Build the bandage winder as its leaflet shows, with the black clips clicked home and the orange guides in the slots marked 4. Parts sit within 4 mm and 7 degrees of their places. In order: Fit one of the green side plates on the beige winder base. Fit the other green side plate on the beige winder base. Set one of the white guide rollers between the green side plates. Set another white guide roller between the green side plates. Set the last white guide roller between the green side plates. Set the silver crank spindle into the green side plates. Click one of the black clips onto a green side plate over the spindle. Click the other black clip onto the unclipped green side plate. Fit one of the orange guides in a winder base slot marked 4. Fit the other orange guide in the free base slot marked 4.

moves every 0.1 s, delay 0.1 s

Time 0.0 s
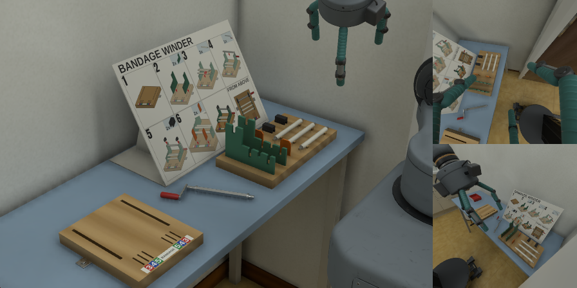C530 R568608534516585550594471519128e593518460

hold
B505500500
B518500500
B534500500
B542500499
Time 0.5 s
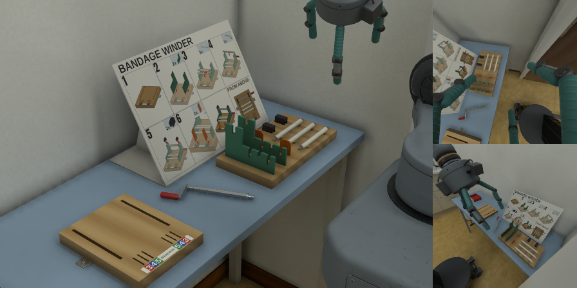C530 R564608538515585550594471519128e588518464

B539500499
B526500500
hold
hold
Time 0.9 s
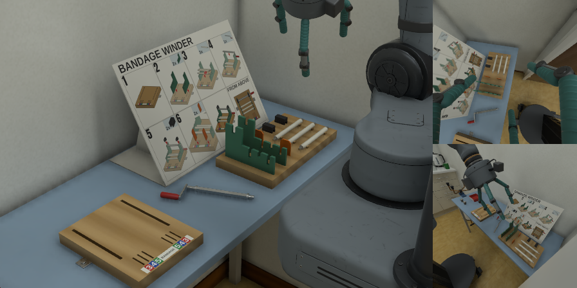C530 R553609546516585550594471519128e578518472

hold
hold
hold
hold
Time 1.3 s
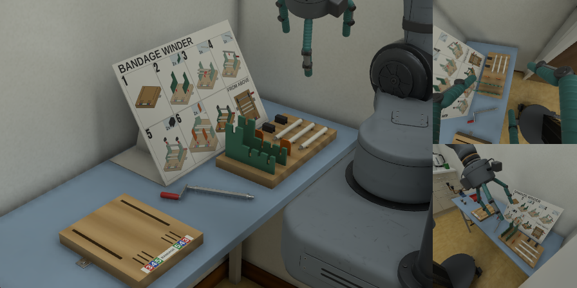C530 R554608545516585550594471519128e579518471

hold
hold
hold
R498500501500501502460
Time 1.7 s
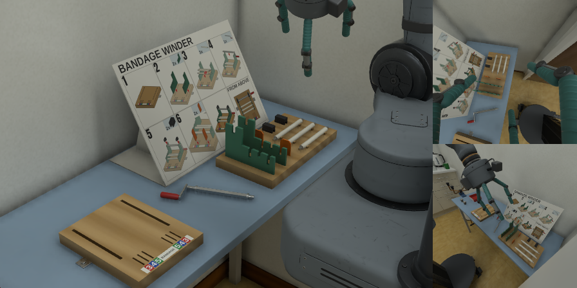C530 R554608545516585550594471519128e579518471

R496499501501503504460
R493499501501506508460
R490500502501508511460
R489500503501509514460
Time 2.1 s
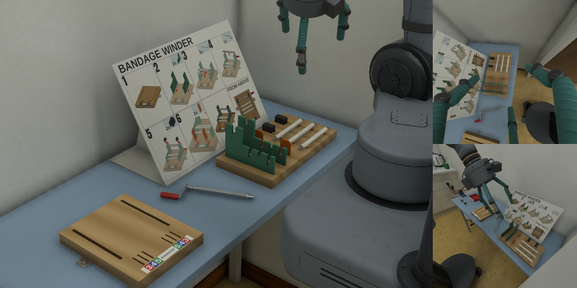C530 R551608546511586550598481511109e579518471

R488502503501510515460
R489505502501510516460
R489507502501510516460
R492509502500511516460
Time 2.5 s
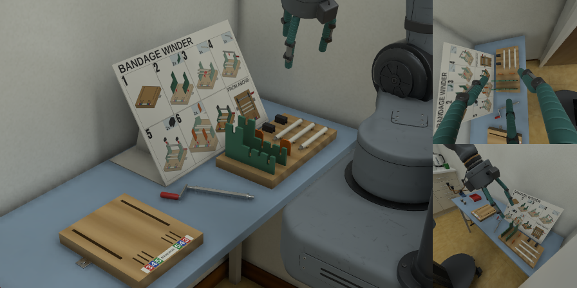C530 R546610547498586551600504496072e581518471

R493511501499511516460
R495512501498510516500
R496512501498510516500
R496513501498510516500e505501506
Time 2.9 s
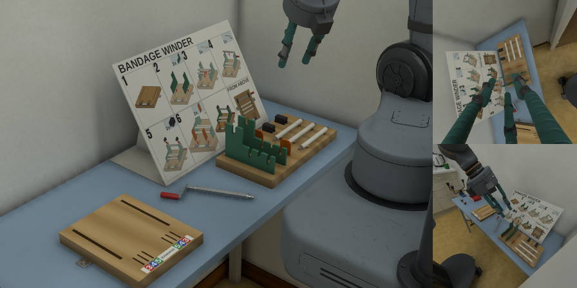C530 R544615548486585551594527480036e582518472

R496513500497510515500e505502508
R496513500496510515500e503502509
R495513500496510515500e500502509
R496514500496511515500
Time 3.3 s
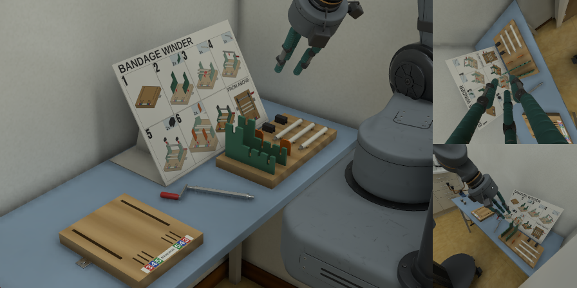C530 R542621548475583549581546464032e583518475

R496513501495511515500
R496513500495510515500
R496513500494510515500
R496513500494510515500
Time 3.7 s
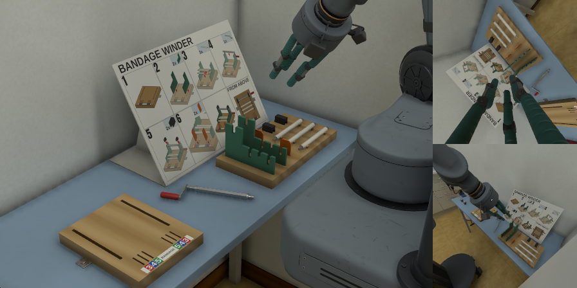C530 R540626548465580548562559448032e583520481

R495513500493510515500
R496513500493510515500e503510516
R497513500493510514500
R497513500492509514500
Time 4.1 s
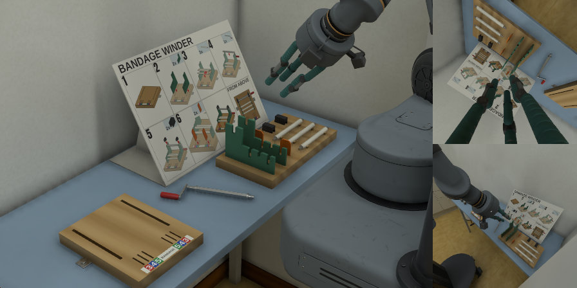C530 R538632549455576547539564434032e584524488

R495513501492509514500
R495513502492510514500
R496513501491510513500
R497513500491510513500
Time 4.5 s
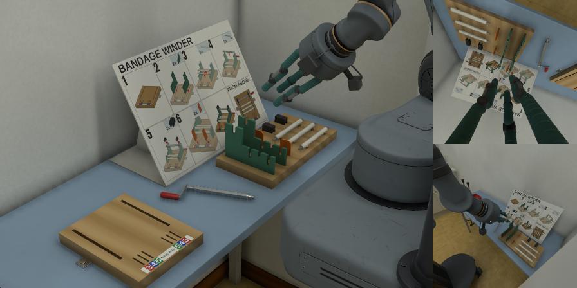C530 R536637549446572545516561422032e583530497

R496513501491510513500
R496513501490510513500
R495512501490510513500
R495513501490510512500
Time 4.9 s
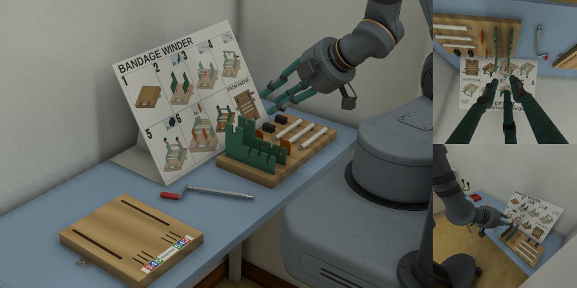C530 R534643549439567543492549413032e583536505

R495513501490510512500
R495513501490511512500
R496513501490511511500
R496514501490511511500
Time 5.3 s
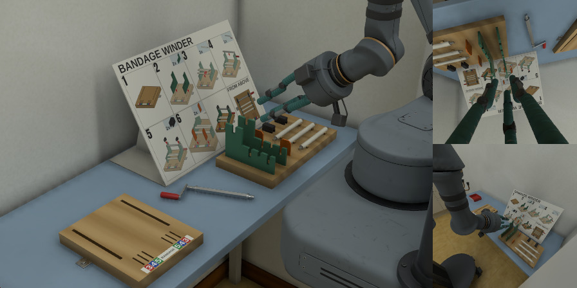C530 R532649550435562544470532410033e582544512

R496514501489511511500
R495514501489512510500
R495513501490513509500
R496513501492512508500
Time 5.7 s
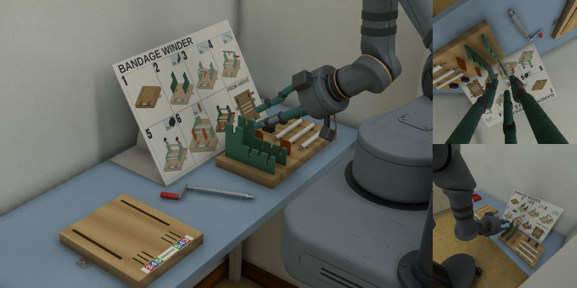C530 R530655550434559546451512414032e579552517

R497512501493511507500
R498508501495508505500
R498504500497504503500
R499502500498502502500
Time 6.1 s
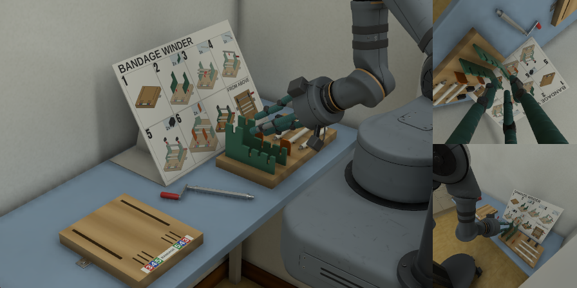C530 R529658551435558550440501420032e575557519

hold
hold
hold
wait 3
R498504502
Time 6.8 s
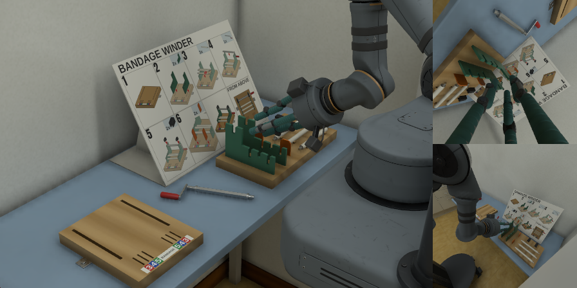C530 R529659551435557549440500420032e575557519

R494509504
R489517507
R486523510
R485526510
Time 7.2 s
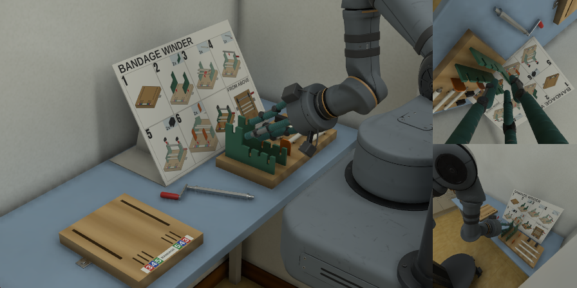C530 R525665554435557549440500420032e571564522

R486524510
R489518507
R492512505
R495508504
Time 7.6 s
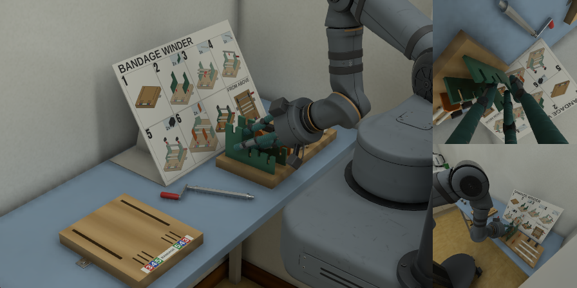C530 R520674557435557549440500420032e566572525

R497506503
R498503502
hold
hold
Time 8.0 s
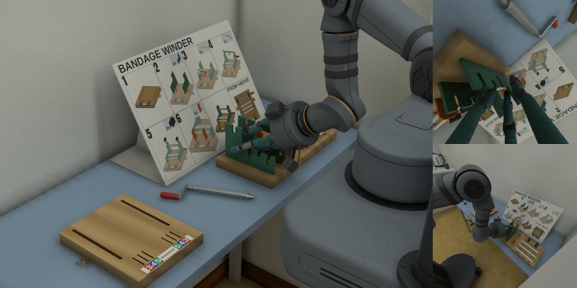C530 R519675558435557549440500420033e565574526

R501500499499500500467
hold
R500500500
hold
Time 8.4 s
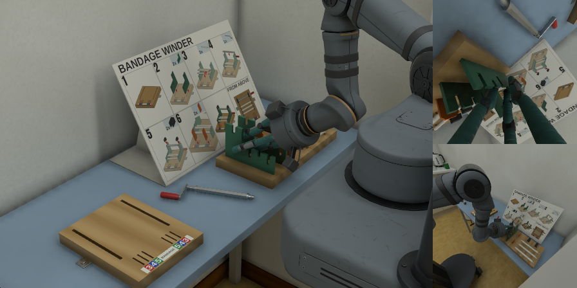C530 R519675558435558549440499420017e565574526

hold
hold
hold
hold
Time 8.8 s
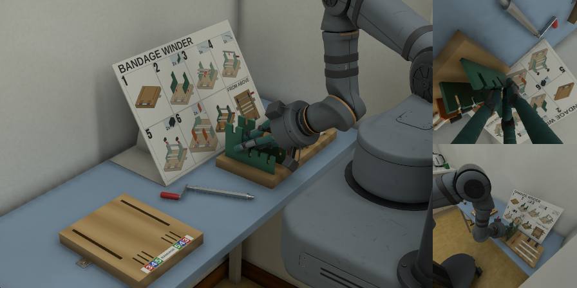C530 R519675558435558549440499420012e565574526

hold
R500500500500500500500
hold
hold
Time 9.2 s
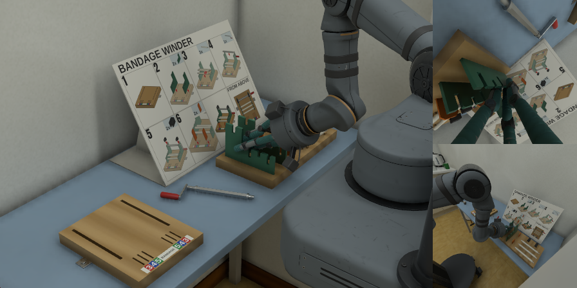C530 R519675558435558549440500420011e565574526

R500496500
R500492500
R500486500
R499483498
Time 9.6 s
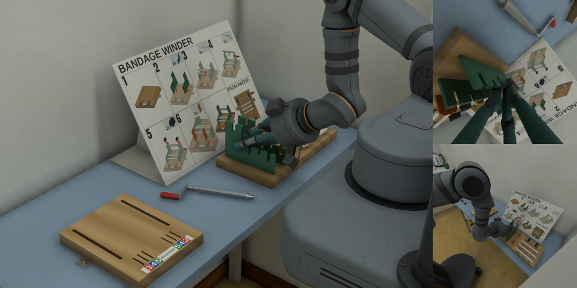C530 R519672558435558549440500420011e566570525

R493484493
R485488487
R475492477
R467495469
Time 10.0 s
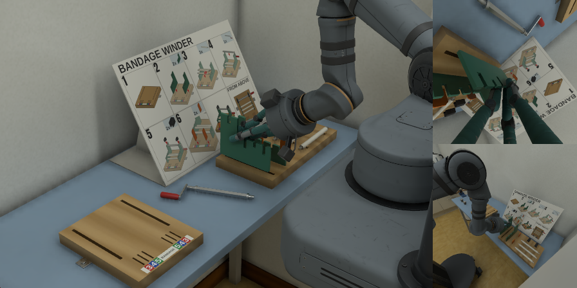C530 R513667552435558549440499420011e558565520

R463497464
R462498463500501499500
R463498463
R462498463
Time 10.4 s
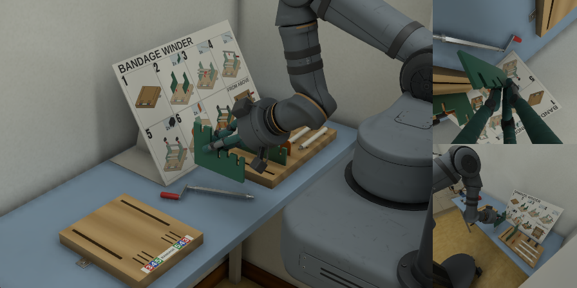C530 R497665537436559549439500421011e537564506

R462499463
R462499463
R463499463
R463499463
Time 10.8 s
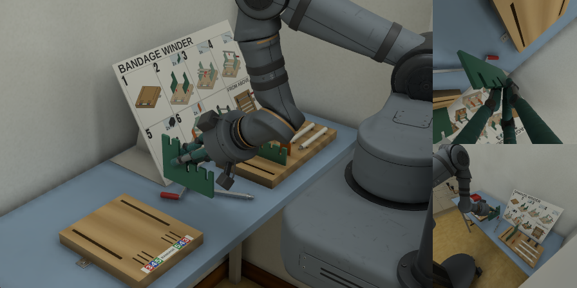C530 R481665521436559550439500421011e521563486

R462499463499500500500
R462499463
R462498462
R462499462500500499500
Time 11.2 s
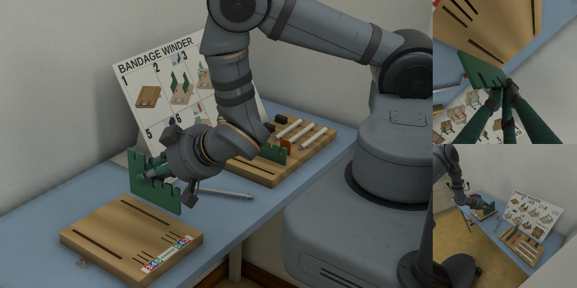C530 R464665505436559549439499421011e510562468

R463500463
R463501464500501500500
R466502467
R471504471500500500500
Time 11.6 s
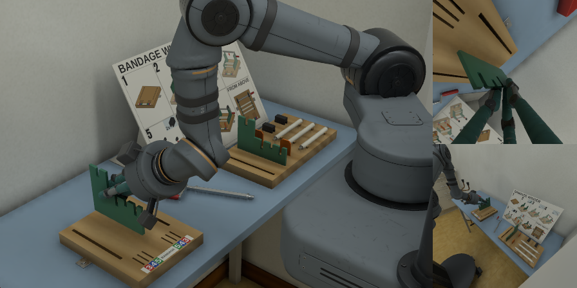C530 R449665490437560550438500422011e502563454

R480504480
R489503489
R495501495
R498500497
